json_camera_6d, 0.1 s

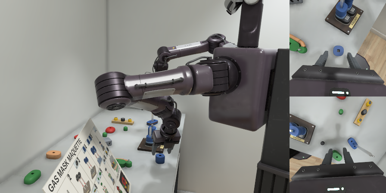R 64 24 1429, -14 94 30, -31 -33 89, 34. L 74 243 1066, -16 76 63, 96 -3 27, 63. Base. Camera 536, 3 -97 -22
{"right": {"position": [0.064, 0.024, 1.429], "rotation": [-0.941, -0.031, -0.336, -0.308, -0.329, 0.893], "gripper": 0.034}, "left": {"position": [0.074, 0.243, 1.066], "rotation": [-0.224, -0.652, 0.724, 0.962, -0.028, 0.272], "gripper": 0.063}, "base": [0.000, 0.000, 0.000]}

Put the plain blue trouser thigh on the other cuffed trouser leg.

{"right": {"position": [0.066, 0.002, 1.459], "rotation": [-0.986, -0.147, -0.074, -0.021, -0.332, 0.943], "gripper": 0.034}, "left": {"position": [0.074, 0.243, 1.066], "rotation": [-0.223, -0.652, 0.725, 0.962, -0.028, 0.271], "gripper": 0.063}, "base": [0.000, 0.000, 0.000]}
